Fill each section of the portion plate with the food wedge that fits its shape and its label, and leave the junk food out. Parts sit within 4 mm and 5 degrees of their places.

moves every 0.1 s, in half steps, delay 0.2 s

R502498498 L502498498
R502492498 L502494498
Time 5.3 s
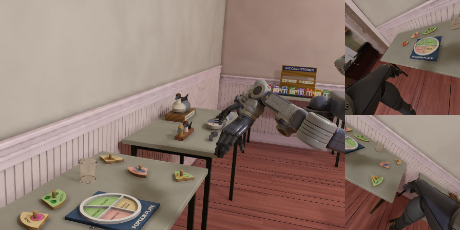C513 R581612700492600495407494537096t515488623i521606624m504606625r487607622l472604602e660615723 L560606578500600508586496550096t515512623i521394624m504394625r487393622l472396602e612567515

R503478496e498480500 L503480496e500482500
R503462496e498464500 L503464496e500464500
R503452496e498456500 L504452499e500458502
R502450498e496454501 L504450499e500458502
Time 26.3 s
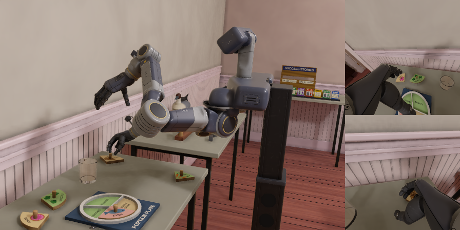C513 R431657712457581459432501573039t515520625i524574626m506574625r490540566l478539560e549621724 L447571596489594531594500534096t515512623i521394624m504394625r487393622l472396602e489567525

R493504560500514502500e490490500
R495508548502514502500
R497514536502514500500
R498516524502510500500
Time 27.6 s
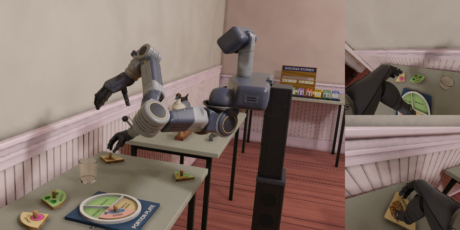C513 R427662733450581468446500584039t515520625i524574626m506574625r490540566l478539560e546619724 L447571596489594531594500534096t515512623i521394624m504394625r487393622l472396602e489567525

R497522493t500505500i500494500m500495501
R499522496t500505500i500494500m500496501
R501518496t500505500i500494500m500495500
R502512498t500505500i500494500m500494500
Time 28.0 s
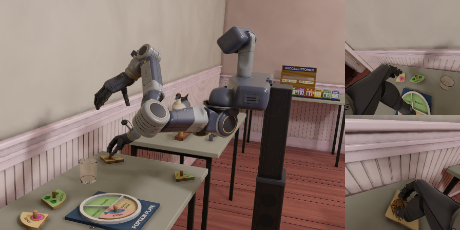C513 R426667732450580468446500584023t515528625i524565626m506567626r490540566l478539560e545621722 L447571596489594531594500534096t515512623i521394624m504394625r487393622l472396602e489567525

Rt500505500i500494500m500494500
R502500500t500501500i499493500m500494500
Ri499499499m500494499
R502500498m500494499
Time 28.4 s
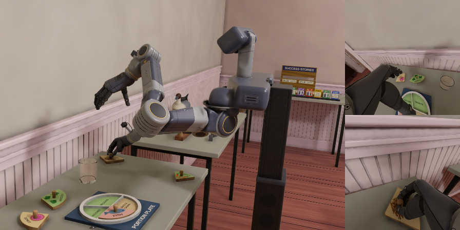C513 R426669732450580468446499584013t515532625i525559626m506560626r490540566l478539560e545621721 L447571596489594531594500534096t515512623i521394624m504394625r487393622l472396602e489567525

Rt500506498i499495498m500499499
Rt500511497i499492498m500498498r500501498l501500499
Rt501513496i499491498m500496497r500500497l501500497
Rm500495498r500500497
Rr500500497l501500497
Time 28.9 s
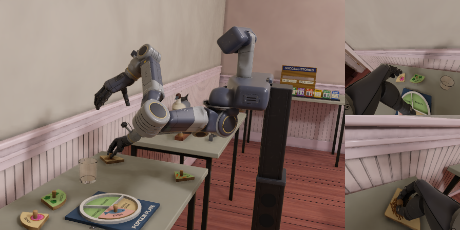C513 R426669732450580468446499584011t515532625i524558626m506558625r490540566l479539559e545621721 L447571596489594531594500534096t515512623i521394624m504394625r487393622l472396602e489567525

Rr500500497
Rr500500497l501501498
R502494500r500500497l500500498
R502486500
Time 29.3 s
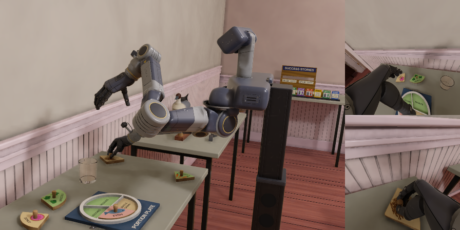C513 R426669732450580468446500584010t515532625i525557626m506557625r490540561l479539555e545621721 L447571596489594531594500534096t515512623i521394624m504394625r487393622l472396602e489567525

R502472498t501512497r500501497l500500498e498488510
R502458498e499484514
R504452501e499484514
R504452501r499501499l500501499
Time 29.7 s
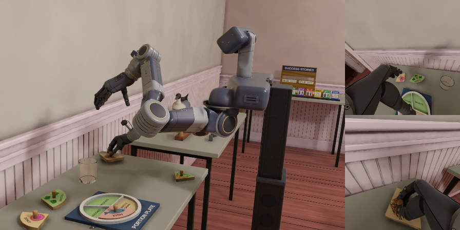C513 R426665732450580468446499584010t514532625i525557626m506557625r490540558l479539553e545620722 L447571596489594531594500534096t515512623i521394624m504394625r487393622l472396602e489567525

R502462498
R502476498
R502488500t503513497r500501499l500501499
hold
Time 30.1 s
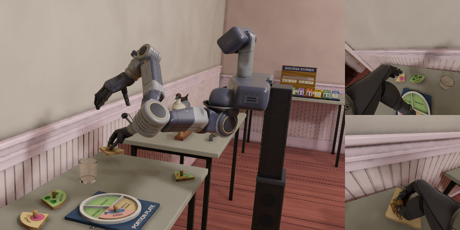C513 R426657732450580468446499584010t514532625i525557626m506557625r490541557l479540552e546618725 L447571596489594531594500533096t515512623i521394624m504394625r487393622l472396602e489567525

R502498498
hold
hold
hold
hold
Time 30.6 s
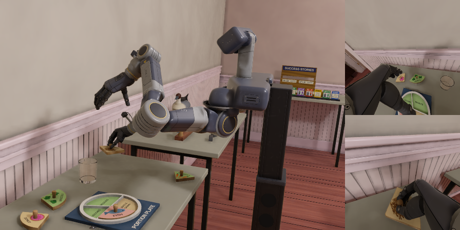C513 R426656732450580468446499584010t515532625i525557626m506557625r490542556l478541551e546617725 L447571596489594531594500534096t515512623i521394624m504394625r487393622l472396602e489567525

R502498498
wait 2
Le492510509
Le482526521
Le479530527
Le484524519
hold
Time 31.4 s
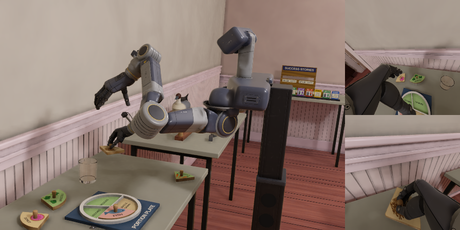C513 R426656731450580468446499584010t515532625i525557626m506557625r490542556l478541551e546618725 L447571596489594531594500533096t515512623i521394624m504394625r487393622l472396602e487570527

hold
R502498498
hold
hold
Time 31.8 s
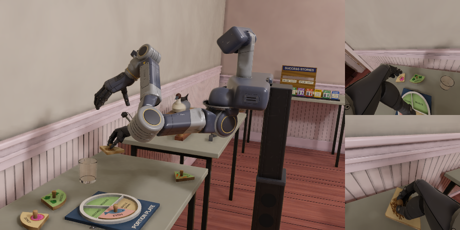C513 R426656732450580468446499584010t515532625i525557626m506557625r490542556l478541551e546617725 L447571596489594531594500534096t515512623i521394624m504394625r487393622l472396602e485573529

B500502499
B500507496
Rt504513496r500501499l500501500 B500515491
L501500494500500500500 B501523485
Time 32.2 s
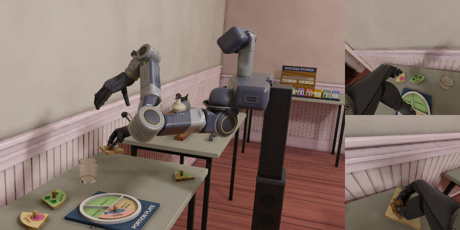C513 R426656732450580468446500584010t515532625i525557626m506557625r490542556l478541551e545617725 L447571597489594531594500533096t515512623i521394624m504394625r487393622l472396602e485573529

B501531481
B501538477
B501544473
B502549470
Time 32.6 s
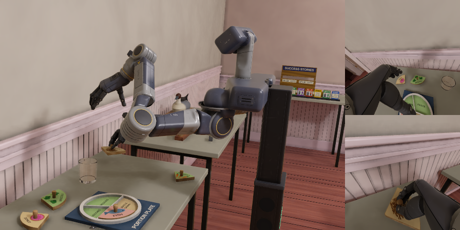C513 R428656729448580471450500587010t516532625i525557626m506557625r490543556l478542551e547617717 L443571593490595531596500529096t515512623i521394624m504394625r487393622l472396602e478573524

B502554467
B502558464
Rt502514496i498492497 B503562462
B503564461
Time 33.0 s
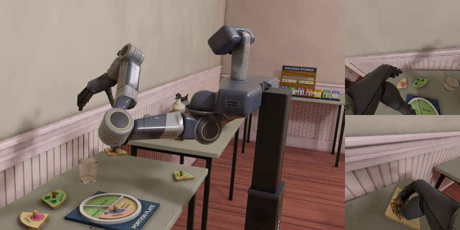C513 R432656722446580476459500591010t516532625i525557626m506557625r490543556l478542551e549617699 L433571585494595532598500519096t515512623i521394624m504394625r487393622l472396602e463572514

Ri498491497 B503566460
Rt503514496 B503566460
B503565460
B503564460
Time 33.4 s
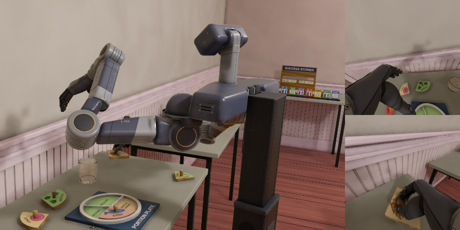C513 R436656712443580483470499596010t515532625i525557626m506557625r490543556l478542551e549617676 L420571576498594533600500507096t515512623i521394624m504394625r487393622l472396602e441572503

B503562462
B502558464
B502554467
B502549470
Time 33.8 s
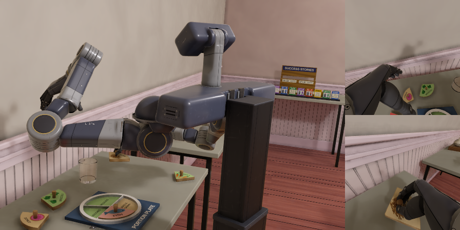C513 R438656702441580490482499598010t516532625i525557626m506557625r490543556l478542551e547617653 L406571569502594533600500495096t515512623i521394624m504394625r487393622l472396602e418572494

B502544473
B501537477
B501530481
B501523486
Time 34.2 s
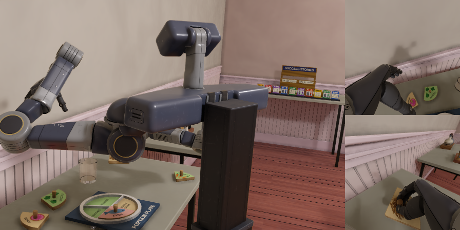C513 R439656695441580495491499600010t516532625i525557626m506557625r490543556l478542551e543617635 L395571565505594533599500486096t515512623i521394624m504394625r487393622l472396602e399572489

B500516490
B500508495
hold
hold
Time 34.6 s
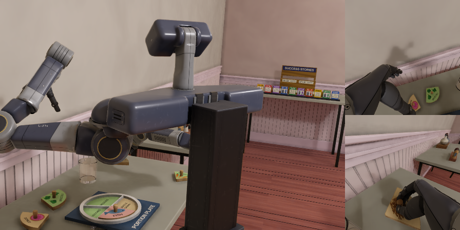C513 R440656692441580498495499600010t516532625i525557626m506557625r490543556l478542551e540617626 L390571564506594532598500482096t515512623i521394624m504394625r487393622l472396602e390572488

hold
hold
hold
hold
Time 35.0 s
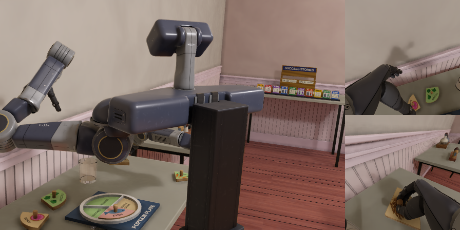C513 R440656692440580498495500600010t516532625i525557626m506557625r490543556l478542551e540617626 L391571565506595532598500482096t515512623i521394624m504394625r487393622l472396602e389572488

R504498491500502500500
R508498481
R511500465500504500500
R512502447500508500500
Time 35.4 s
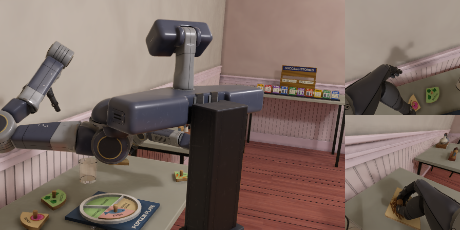C513 R440656691441580498496500600010t516532625i525557626m506557625r490543556l478542551e540618626 L390571565506594532598500482096t515512623i521394624m504394625r487393622l472396602e389572488

R517502428500510500500
R520502414498510502500t503515495e527540466
R522502404498508502500t503516495i497490497m500495498e526540460
R523504398500508500500t503517495e523544453
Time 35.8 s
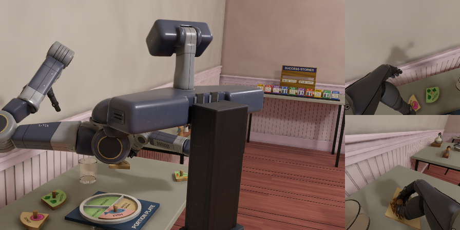C513 R443656678440580502502500600010t516532625i525557626m506557625r490543556l478542551e545625621 L391571565506594532598500482096t515512623i521394624m504394625r487393622l472396602e389572488

R524504395500508500500e518544448
R524504395498508500500m499494497e513544443
R525504397498510500500e509542439
R526506395498510500500e508538436
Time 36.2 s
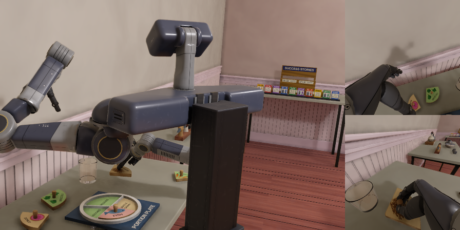C513 R448657656440580505509500600010t516533625i524558627m507557626r490543556l478542551e551634610 L391571565506594532598500482096t515512623i521394624m504394625r487393622l472396602e389572488

R524506395498508500500e504536434
R524506395498508500500e503532429
R526506395498508500500e505528430
R526504395498508500500e507518442
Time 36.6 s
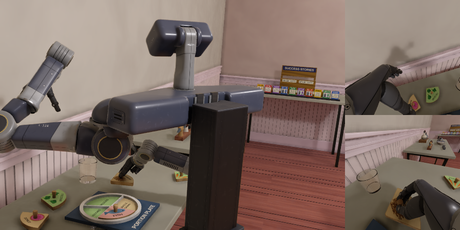C513 R454658633440580509517501599010t516533625i524558627m506557625r490543556l478542551e553644595 L390571564506594532598500482096t515512623i521394624m504394625r487393622l472396602e389572488

R523504397500508500500e506508469
R523506400500508500500e502502490
R523508411498510498500e493502495
R521506422498508498500e488504490
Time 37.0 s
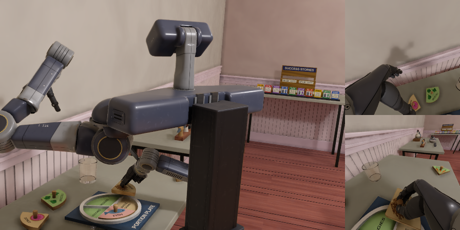C513 R459658611440579513524502597010t516533625i524558627m506557625r490543556l478542551e555648583 L390571564506594532598500482096t515512623i521394624m504394625r487393622l472396602e389572488

R513504439498506500500
R510504457498506500500
R507504475
R504502489
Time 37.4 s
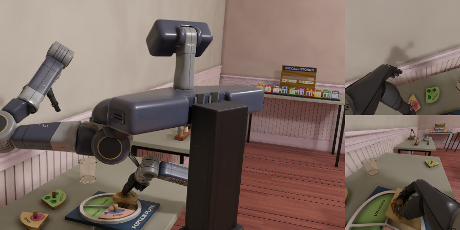C513 R462659596441579516530503595010t516533625i524558627m506557625r490543556l478542551e553649581 L390571564506594532598500482096t515512623i521394624m504394625r487393622l472396602e389573488

hold
hold
hold
Ri498489496m500495498
hold
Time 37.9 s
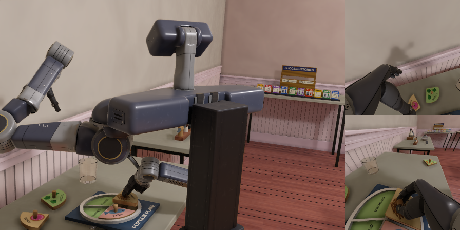C513 R463659594442580516531503595010t516533625i524558627m506557625r490543556l478542551e552649580 L390571565506594532598500482096t515512623i521394624m504394625r487393622l472396602e389572488

R504500501
hold
R504500501
hold
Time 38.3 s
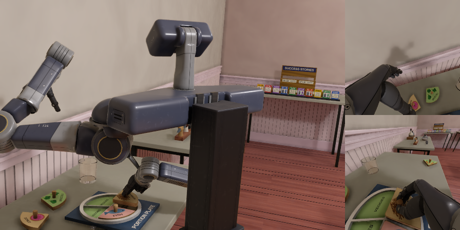C513 R463660594442580516531503595010t515533625i525557626m506557625r490543556l478542551e552649581 L390571564506594532598500482096t515512623i521394624m504394625r487393622l472396602e389572488

hold
hold
R502506498502502500500
R502512500502504500500
R502512500
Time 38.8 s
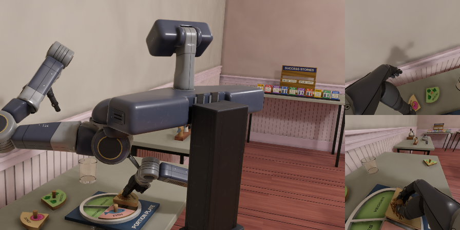C513 R463660594442580516531503595010t515533625i525557626m506557625r490543556l478542551e553649581 L390571564506594532598500482096t515512623i521394624m504394625r487393622l472396602e389572488

R500514498500502500500
R502516498
R502516498
R502514500
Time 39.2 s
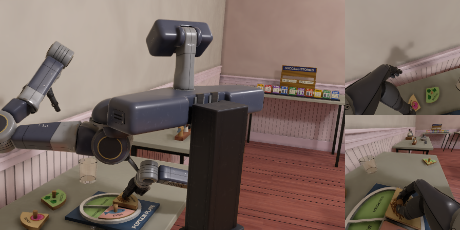C513 R463663594442579518533502594010t515533625i525557626m506557625r490543556l478542551e553649581 L390571564506594532598500482096t515512623i521394624m504394625r487393622l472396602e389572488

R502510500
hold
hold
R502500498
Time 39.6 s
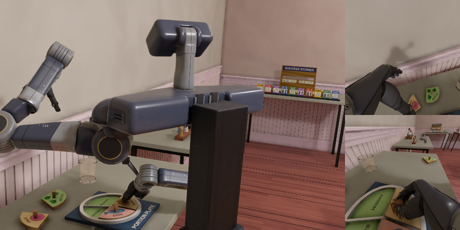C513 R463666594442579518533502594010t515533625i525557626m506557625r490543556l478542551e553648583 L390571564506594532598500482096t515512623i521394624m504394625r487393622l472396602e389572488

hold
Rt502512496i498492497m500496499
Rt501504499i499497499m500499500
R502498500t500499500i500501500m500501500
R502496500t500498500i500502500m500502500
R502494498t500497500i500503500m500503500
R504490499t500496500i500504500m500504500
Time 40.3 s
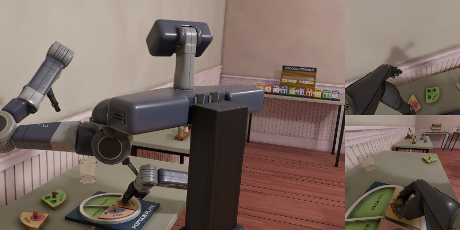C513 R463666594442579518533502594012t515531625i525558627m506558626r490543556l478542551e553648583 L390571564506594532598500482096t515512623i521394624m504394625r487393622l472396602e389572488

R504486501t500490499i499513499m500511499r500498504l501498503
R502482500t500490499i499514499m500513499r500499503l501497504
R504480501500502500500t500493500i499510499m500510500r500498506l500499504
R509474508500506500500t500498500r500499504l500499502
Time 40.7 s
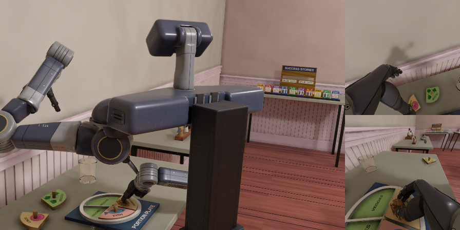C513 R463664594442579518533502594024t515526625i525564626m506564626r490542557l478542551e553648583 L390571564506594532598500482096t515512623i521394624m504394625r487393622l472396602e389572488

R515470517500510500500l500500502
R525480531500516500500r500500502
R534490545500522500500r500500502l501500502
R546496561500526500500r500500502e517496509
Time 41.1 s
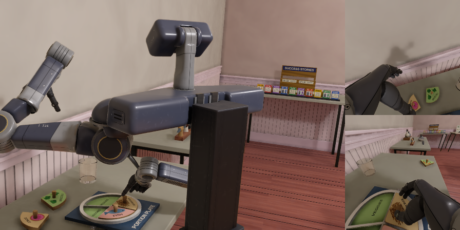C513 R464659596443580521537502593040t515520624i524574625m506574625r490540562l478539556e552649579 L390571564506594532598500482096t515512623i521394624m504394625r487393622l472396602e389572488

R554498571500526498500i500499500r500500502l500500502e525492517
R559500578500526498500r500500502l500500502e531488522
R560500582500526498500e533488518
R562500583500526498500e531490510
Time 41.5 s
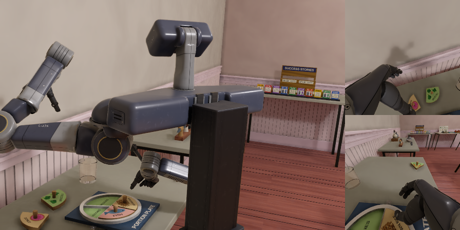C513 R473657609448580531553502585040t515520624i524574625m506574625r490540565l479539558e555648581 L390571564506594532598500482096t515512623i521394624m504394625r487393622l472396602e389573488

R562500583500526498500e524494500
R560500582500526500500
R560498582500526500500
R562498583498526498500
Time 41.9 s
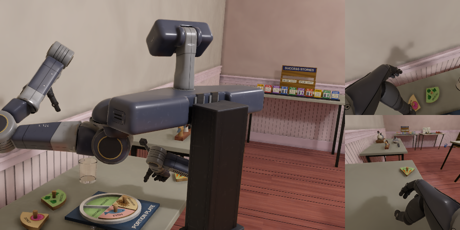C513 R487658629456581540569502572039t515520624i524573625m506574625r490540566l478539559e562646584 L390571565506594532598500482096t515512623i521394624m504394625r487393622l472396602e389573488

R562500583498526498500
R560500582500526498500e497496516
R560500582500526498500e500490533
R558500582500526500500e501486541
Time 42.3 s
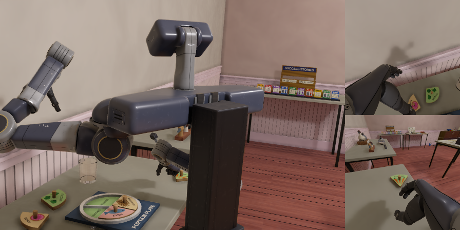C513 R501658648466582547582502557039t515520624i524573625m506574625r490540566l478539559e563646583 L390571565506594532598500482096t515512623i521394624m504394625r487393622l472396602e389572488

R556500580500526500500e500482545
R550502570500526498500e498482544
R542506559500524498500e495484540
R533514543500520500500e492488531
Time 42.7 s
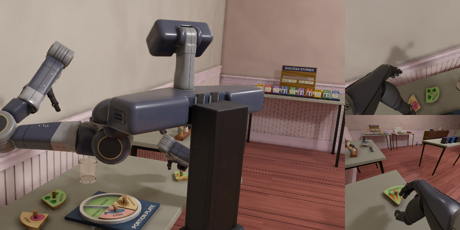C513 R514658667477582552592501539039t515520624i524573625m506574625r490540566l478539559e563643591 L391571565506594532598500482096t515512623i521394624m504394625r487393622l472396602e389572488

R523518529500516500500
R514514515500510498500
R505510505500504500500
R504506501500502500500
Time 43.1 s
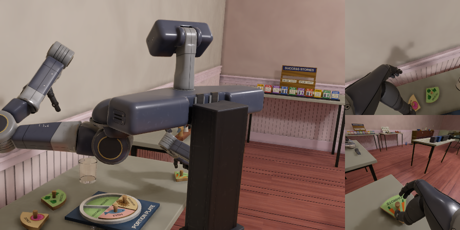C513 R521661678486583555597501524039t515520624i524573625m506574625r490540566l478539559e562640598 L391571565506594532598500482096t515512623i521394624m504394625r487393622l472396602e389573488

hold
R500498498
hold
hold
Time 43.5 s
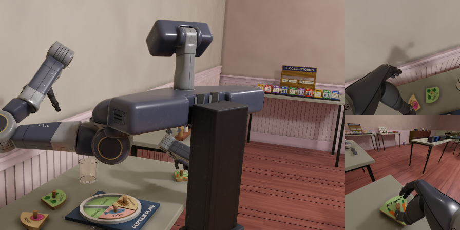C513 R522663679487583555598500522039t515520624i524573625m506574625r490540566l478539559e561640598 L391571565506594532598500482096t515512623i521394624m504394625r487393622l472396602e389572488

hold
hold
R500498498
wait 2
R500506502t500504500i500496500m500495500
R497514504t500505500i500495500
R497518504t500505500i500495500m500494500
R499522504t500504500i500495500m500494500
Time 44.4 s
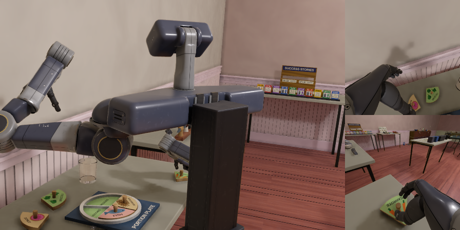C513 R522663679487583555598500522037t515521624i524572625m506573626r490540566l478539559e561640598 L391571565506594532598500482096t515512623i521394624m504394625r487393622l472396602e389573488

R500520502t500504500i500495500m500494500
R500516500t500504500i500495500m500494500
R500510498t500504500i500495500m500494500
R502506498t500504500i500495500m500494500
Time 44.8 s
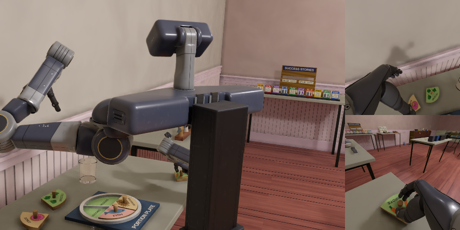C513 R521668680487583555598500522024t515527624i524566625m506565626r490540566l478539559e560641598 L391571565506594532598500482096t515512623i521394624m504394625r487393622l472396602e389573488

Rt500504500i500495500m500494500
Rt500505500i500495500m500494500
Rt500501500i500499500m500499499
Rt500506498i499498499m500497498r500500499
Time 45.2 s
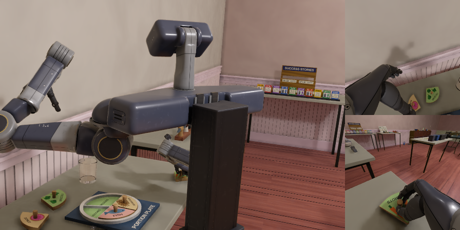C513 R521670680487583555598500522013t515531625i524560626m506558626r490540566l478539559e560641597 L391571565506594532598500482096t515512623i521394624m504394625r487393622l472396602e389573488

Rt501512496i499496498m500495497r500500497l500500497
Rt501514496i499494498m500494497l501500497
Rr500500497
Rt501513496i498493498m499493497r500500497l501501498
Rl501500498
